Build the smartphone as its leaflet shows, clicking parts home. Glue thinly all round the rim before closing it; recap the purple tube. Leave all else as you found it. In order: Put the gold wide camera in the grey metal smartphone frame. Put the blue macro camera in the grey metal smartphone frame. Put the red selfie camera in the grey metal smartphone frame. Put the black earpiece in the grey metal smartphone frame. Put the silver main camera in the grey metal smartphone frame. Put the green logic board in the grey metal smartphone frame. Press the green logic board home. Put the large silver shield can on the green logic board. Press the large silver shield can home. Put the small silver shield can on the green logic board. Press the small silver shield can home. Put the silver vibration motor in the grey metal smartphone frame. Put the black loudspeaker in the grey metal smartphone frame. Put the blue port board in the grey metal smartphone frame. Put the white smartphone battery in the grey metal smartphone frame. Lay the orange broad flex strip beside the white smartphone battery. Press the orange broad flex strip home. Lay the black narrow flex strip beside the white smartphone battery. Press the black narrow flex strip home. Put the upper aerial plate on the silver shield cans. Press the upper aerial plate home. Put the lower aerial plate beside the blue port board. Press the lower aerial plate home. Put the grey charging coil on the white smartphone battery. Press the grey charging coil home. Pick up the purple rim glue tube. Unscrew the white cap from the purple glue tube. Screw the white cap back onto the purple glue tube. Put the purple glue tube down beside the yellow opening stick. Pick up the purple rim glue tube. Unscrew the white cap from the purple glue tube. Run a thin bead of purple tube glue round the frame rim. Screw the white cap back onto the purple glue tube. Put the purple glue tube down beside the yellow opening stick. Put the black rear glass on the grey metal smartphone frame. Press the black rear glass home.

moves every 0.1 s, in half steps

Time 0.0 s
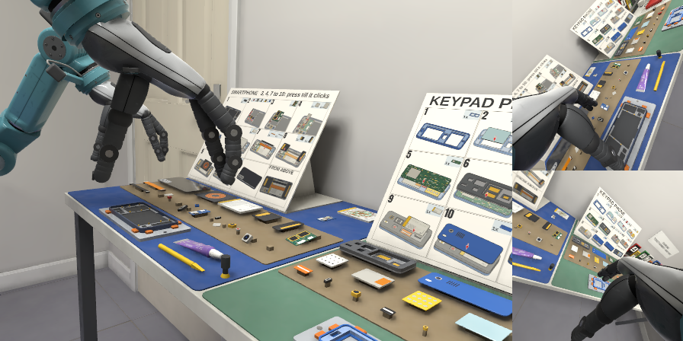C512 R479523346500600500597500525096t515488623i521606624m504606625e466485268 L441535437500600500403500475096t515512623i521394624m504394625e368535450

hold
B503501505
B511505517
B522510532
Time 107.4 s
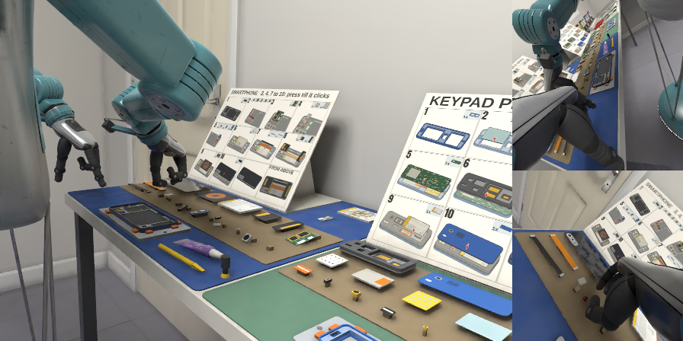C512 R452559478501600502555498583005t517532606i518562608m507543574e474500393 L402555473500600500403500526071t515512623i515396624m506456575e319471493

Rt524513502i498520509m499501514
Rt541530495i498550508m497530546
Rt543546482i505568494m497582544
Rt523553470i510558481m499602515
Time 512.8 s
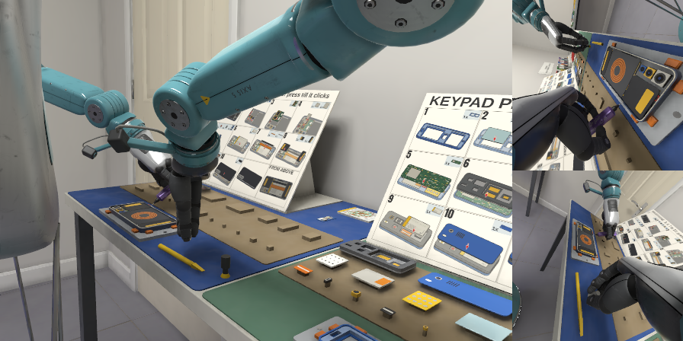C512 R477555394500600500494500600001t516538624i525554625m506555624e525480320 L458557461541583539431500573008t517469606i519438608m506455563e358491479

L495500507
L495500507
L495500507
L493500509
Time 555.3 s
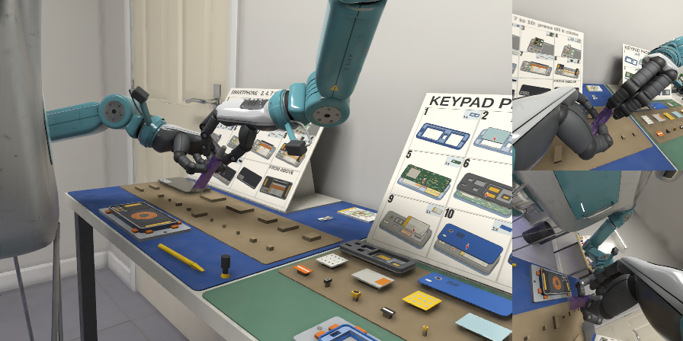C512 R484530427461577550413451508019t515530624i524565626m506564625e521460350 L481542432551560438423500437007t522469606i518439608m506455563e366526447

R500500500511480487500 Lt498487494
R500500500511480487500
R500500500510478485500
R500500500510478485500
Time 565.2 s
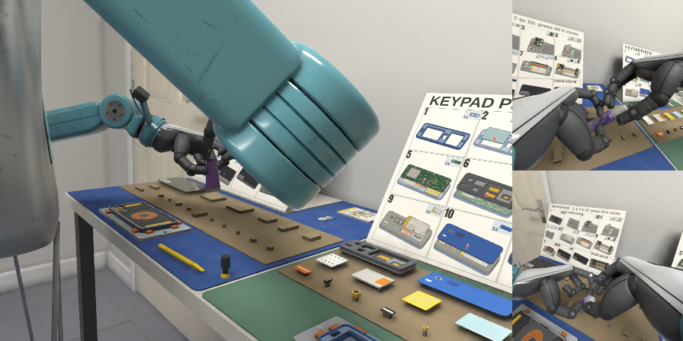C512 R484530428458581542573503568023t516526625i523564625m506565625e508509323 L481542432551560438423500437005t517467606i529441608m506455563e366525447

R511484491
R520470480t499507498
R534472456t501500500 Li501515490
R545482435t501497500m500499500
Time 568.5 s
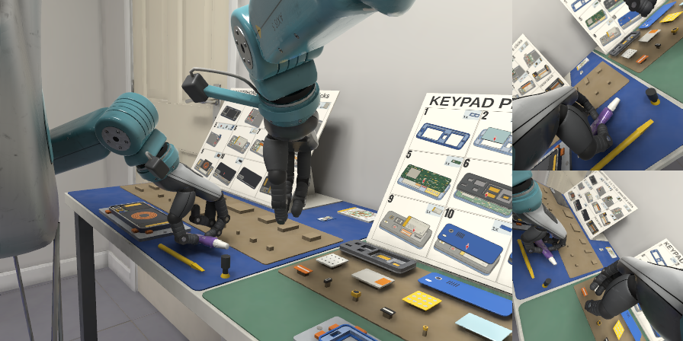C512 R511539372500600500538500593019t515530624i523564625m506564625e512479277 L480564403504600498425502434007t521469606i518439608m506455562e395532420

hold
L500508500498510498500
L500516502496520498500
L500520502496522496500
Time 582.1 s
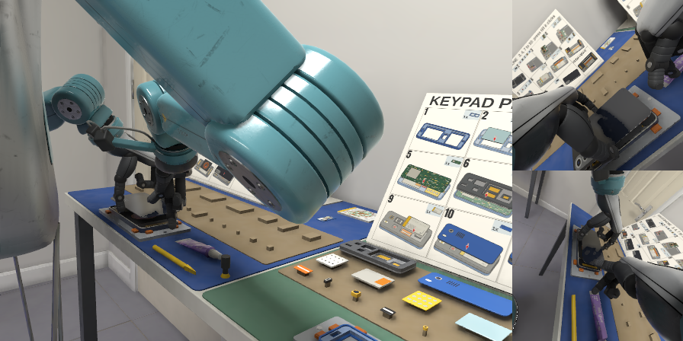C512 R468556405500600500493500600000t551587590i515561627m506543574e508510318 L447558439501600500423501436050t515498624i515410625m506456570e359525445

Rt478455488 L499520494
Rt480457490
Rt480457489
Rt480457490 L500500500
Rt478456489
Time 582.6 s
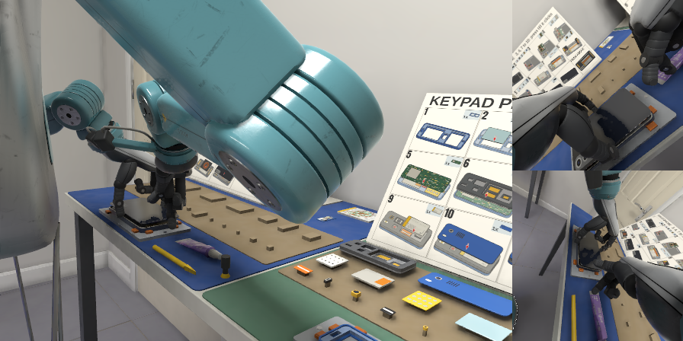C512 R468556405500600500493500600000t551587590i515561627m506543574e508510318 L447560438501600500423501436050t515498624i515410625m506456570e359526444

Rt480457489
Rt480457489
Rt478456489
Rt478455489
Rt478456489
Rt480457490
Rt480457490 L500504500498500502500
Rt478455488i496494499 L498510500496500504500
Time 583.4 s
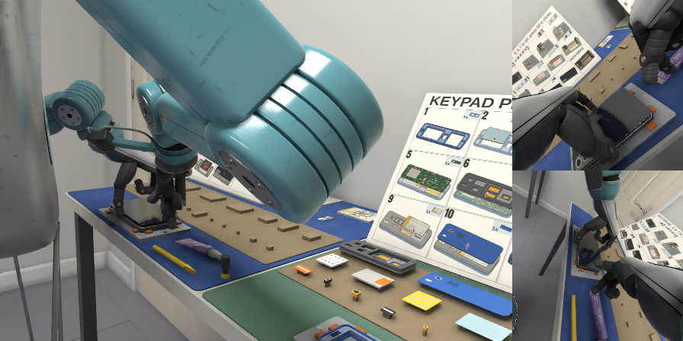C512 R468556405500600500493500600000t551587590i515561627m506543574e508510318 L447560438500600499423499436050t515498624i515410625m506456570e359526444

Rt479457490 L498510500496500504500
Rt480457489
Rt480457490i496494498 Lt499497500
Rt478456489
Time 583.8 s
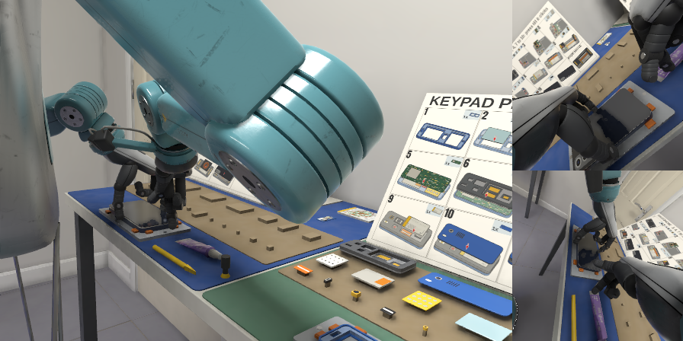C512 R468556405500600500493500600000t551587590i515561628m506543574e508510318 L447561438498600498423498436050t515498624i515410625m506456570e359526444

Rt479457489
Rt480457489 Lt500498500i500502500
Rt478456489 Lt500499500i500501500
Rt478456489 Lt500501500i500499500
Rt478456489 Lt500501500i500499500
Rt480457490 Lt500502500i500498500
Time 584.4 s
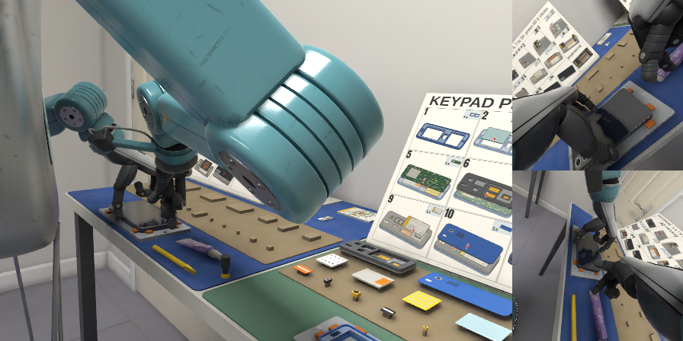C512 R468556405500600500493500600000t551587590i515561627m506543574e508510318 L447561438498600498423498436051t514499624i515409625m506456570e359526444

Rt480457490 Lt500503500i500497500
Rt478455488 Lt500504500i500496500
Rt479457490 Lm500500502
Rt480457489 Lt501501500m500500503
Rt480457490
Rt478456489 Lm500500502
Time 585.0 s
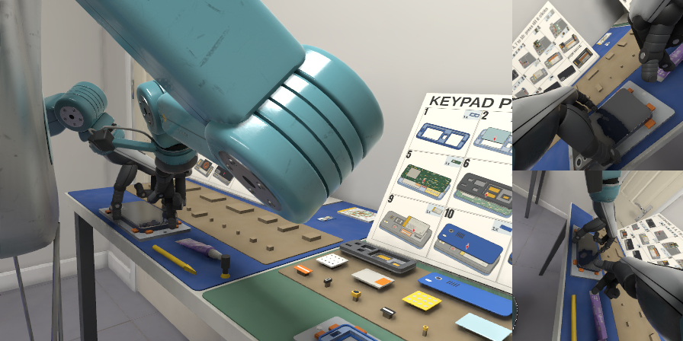C512 R468556405500600500493500600000t551587590i515561627m506543574e508510318 L447561438498600498423498436057t515502624i515405625m506457574e359526444

Rt480457489
Rt480457489
Rt478456489
Rt478455489 L500498500
Rt478456489 L500488500
Rt480457490 L502476500
Rt480457490 L502470500e513498511
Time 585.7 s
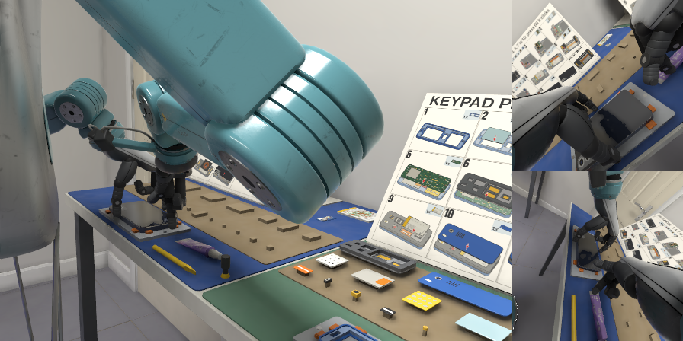C512 R468556405500600500493500600000t551587590i515561627m506543574e508510318 L447559438498600498423498436057t515502624i515405625m506457574e360526444

Rt478455488 L500470500
Rt479457490
Rt480457489 L500494500
Rt480457490
Rt478456489
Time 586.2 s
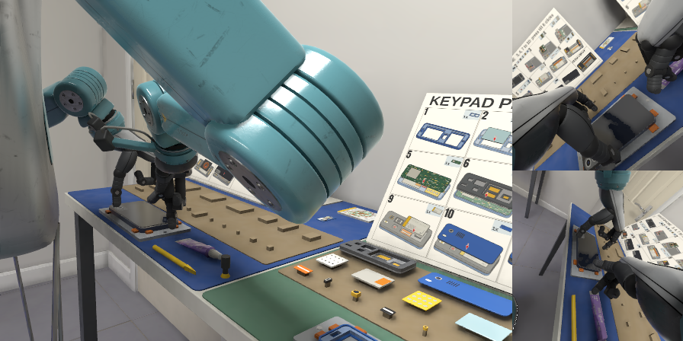C512 R468556405500600500493500600000t551587590i515561627m506543574e508510318 L447555438498600498423498436057t515502624i515405625m506457574e361526446

Rt480457489
Rt480457489
Rt478456489
Rt478455489
Rt478456489
Rt480457490i496494499
Rt480457490
R495500511t478455488 L496500502500504500500
R483498528500498500500t479457490i496494498 L489498511500512500500
R467496548500496500500t480457489 L480498520500520500500
R455496567500494500500t480457490 L473498527500526500500
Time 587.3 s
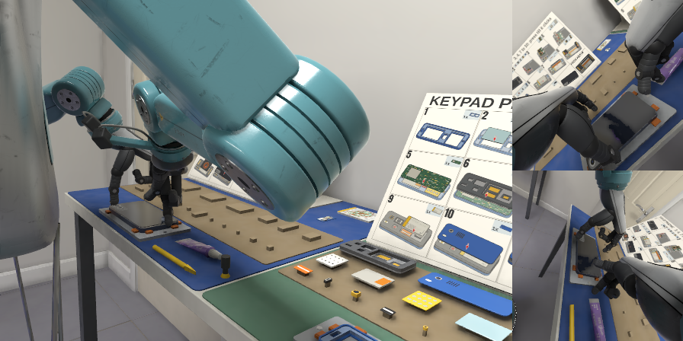C512 R465556410500600500492500600000t551587590i515561627m506543574e506512324 L445555440498600499418498443057t515502624i515405625m506457574e358523449

R446494580500492500500t478456489 L465498534500532500500
R443494586500492500500t480457489 L464496536500536500500
R444494580502492500500t480457489e478486595 L464496536500536498500
R453496569502492500500t478456489e491466587 L464496536500536498500
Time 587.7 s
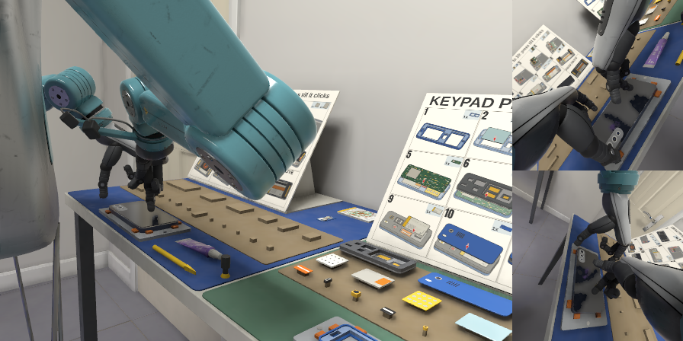C512 R453555427500600499486501599000t551587590i515561627m506543574e500512344 L438554447498600500407498464057t515502624i515405625m506457574e346509461

R467502550t478456489e496468563 L462498536498536498500
R483516528t478456489 L462498538498536500500
R493522511t480457490 L462496536500536500500
R498522502t480457490 L464496536500536498500
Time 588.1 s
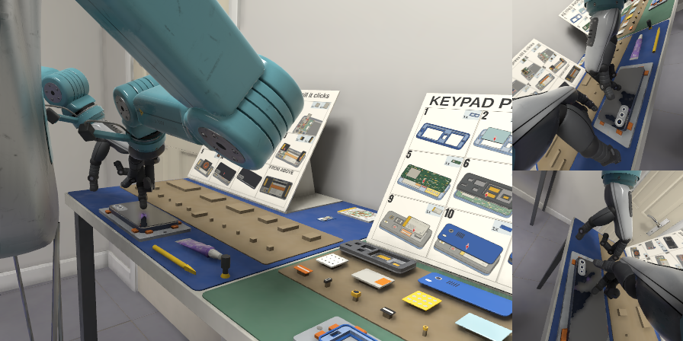C512 R448557434500600500484500599000t551587590i515561627m506543574e498509353 L430553455498600500401498490057t515502624i515405625m506457574e337489470

R500518500t478455488 L464496536500536498500
R500514498t479457490 L464496538500536500500
R500516498t480457489i496494498 L466498536500534500500
R500520496t480457490i496493498 L469500533498530498500
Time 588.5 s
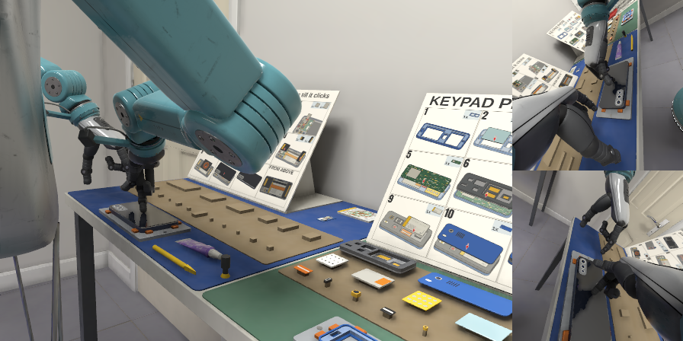C512 R448559435500600501484499599000t551587590i515559627m506543574e498509353 L422553462499600500401499516057t515502624i515405625m506457574e335472475

R502522496t478456489i496492498 L476508525498522498500
Rt479457489i497492497 L487520513500512500500
R501510494t480457489i497492497 L494522505
R501494494t478456489i497492497 L498512502500502500500
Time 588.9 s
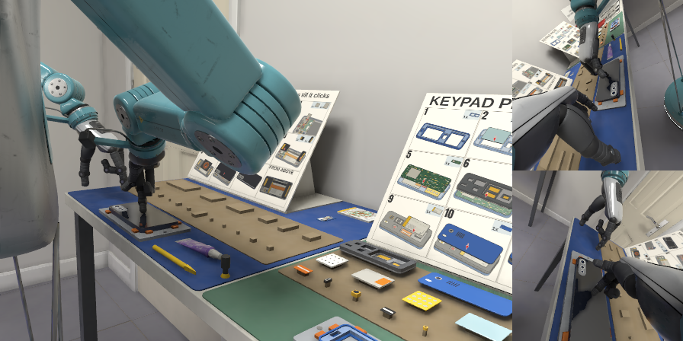C512 R448559435500600502484498599000t551587590i515558627m506543574e498509353 L419556466500600500403500526057t515502624i515405625m506457574e335471475

R503480490t478456488i497489496
R508468485t480457489i497491497
R521476470498502500500t480458490i495498499 L500500498
R537490448500506500500t480457489i496496499
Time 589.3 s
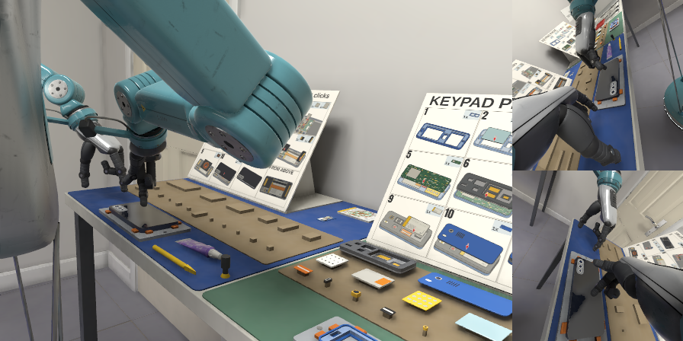C512 R450554431500600500484500599000t551587590i516556626m506543574e501507351 L418556466500600500404500526057t515502624i515405625m506457574e335471475

R551502426500508500500t478456489e536502422
R556508416500508500500t480457490i496493498e537500408
R554508418498508500500t480458490i496491497e533494408
R549506427498506500500t478456489
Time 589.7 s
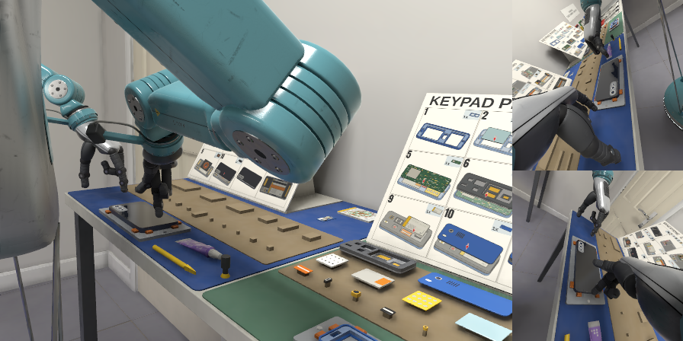C512 R461555415500600500490499600000t551587590i515560627m506543574e509507333 L418556465500600500404500526057t515502624i515405625m506457574e335471475

R540504440498506500500t479457490i496491497
R530504457t480457489i496491497
R519504474500502500500t478456489i496494498
R509502489t478456489
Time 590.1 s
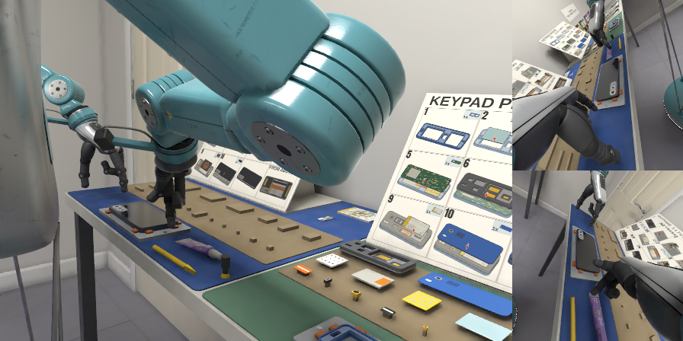C512 R468556405500600500493500600000t551587590i515558627m506543574e512505321 L418556466500600500404500526057t515502624i515405625m506457574e335471475

Rt478456489
Rt480458490i496491497
Rt480458489i496493498
Rt478456489i496491497
Rt480458490i496493498
Rt480458490i496492497
Rt478456489i496492497
Rt479458490
Rt480458489i496493498
R500496500t478456489 L500496500t500498500i500501500
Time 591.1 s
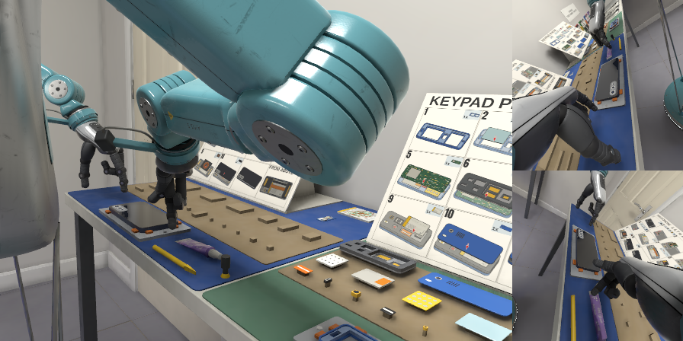C512 R468556405500600500493500600000t551587590i515558627m506543574e512504321 L418556466500600500404500526057t515502624i515405625m506457574e335471475

R502478498t478456489 L502478500
R507460493500504500500t478456489 L508460497500498500500t500499500
R526458481500516500500t480458490 L517458490500486502500
R545466467500528500500t480458490 L529466485500472502500
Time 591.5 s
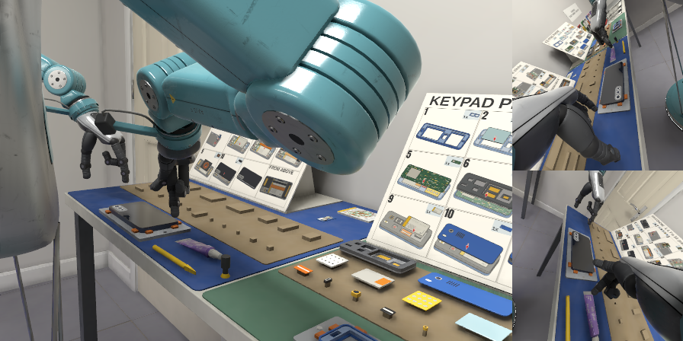C512 R471550403500600500498500600000t551587590i515559627m506543574e514502319 L420550465499600500403499523055t516501624i515406625m506457574e334467476

R558470458500536500500t478456488i496492497 L538470482500464500500
R561474453498538500500t480458490i496491497 L542472482500462498500
R562476455498536500500t480458490 L542476482500462498500
R556478460500534500500t478456489i496494498 L539478484500464500500
